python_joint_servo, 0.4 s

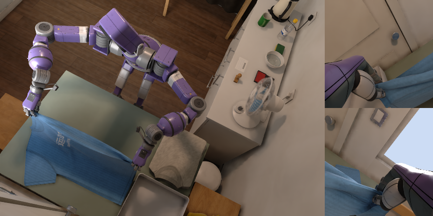R joints 129 64 -92 101 -119 57 -134, 625 -295 1028, 22 0 -98, 98 0 22, 0, tips 18 41 123, 22 55 126, 5 55 125, -12 48 122. L joints 127 65 -90 100 63 -57 43, 627 307 1027, 22 0 -98, -98 0 -22, 3, tips 15 -37 126, 22 -55 127, 3 -55 126, -13 -53 122. Torso joints 380. Base. Camera 916 343 2426, -42 -3 -91, -41 90 16
right.servo_j([2.252, 1.119, -1.602, 1.770, -2.069, 1.001, -2.335])
right.gripper.move(0.000)
right.move_thumb(0.018, 0.041, 0.123)
right.move_index(0.022, 0.055, 0.126)
right.move_middle(0.005, 0.055, 0.125)
right.move_ring(-0.012, 0.048, 0.122)
left.servo_j([2.219, 1.135, -1.563, 1.740, 1.099, -0.987, 0.745])
left.gripper.move(0.003)
left.move_thumb(0.015, -0.037, 0.126)
left.move_index(0.022, -0.055, 0.127)
left.move_middle(0.003, -0.055, 0.126)
left.move_ring(-0.013, -0.053, 0.122)
torso.move(0.380)
base.move(0.000, 0.000, 0.000)

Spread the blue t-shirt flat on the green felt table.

right.servo_j([2.281, 1.038, -1.570, 1.620, -2.014, 0.999, -2.424])
right.move_thumb(0.020, 0.071, 0.107)
right.move_index(0.019, 0.032, 0.116)
right.move_middle(0.005, 0.044, 0.120)
right.move_ring(-0.012, 0.048, 0.121)
left.servo_j([2.246, 1.052, -1.527, 1.605, 1.136, -0.989, 0.673])
left.gripper.move(0.000)
left.move_thumb(0.016, -0.049, 0.122)
left.move_index(0.020, -0.045, 0.124)
left.move_middle(0.004, -0.048, 0.125)
left.move_ring(-0.013, -0.046, 0.122)
